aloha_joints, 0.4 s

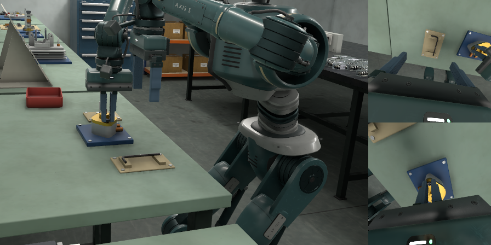R joints 123 -3 -131 85 -47 58 158, 452 29 66, 1 0 -100, 100 -10 1, 9. L joints 104 51 -84 109 104 -103 60, 416 215 180, 0 0 -100, 0 -100 0, 110. Torso joints 339. Base. Camera 735 1183 417, -38 -88 -29, -92 38 7
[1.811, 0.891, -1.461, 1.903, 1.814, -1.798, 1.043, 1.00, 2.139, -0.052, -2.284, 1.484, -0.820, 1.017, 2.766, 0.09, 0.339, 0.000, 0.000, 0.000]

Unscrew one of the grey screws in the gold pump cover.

[1.811, 0.892, -1.461, 1.904, 1.814, -1.799, 1.044, 1.00, 2.064, 0.011, -2.174, 1.486, -0.960, 1.095, 2.114, 0.00, 0.339, 0.000, 0.000, 0.000]
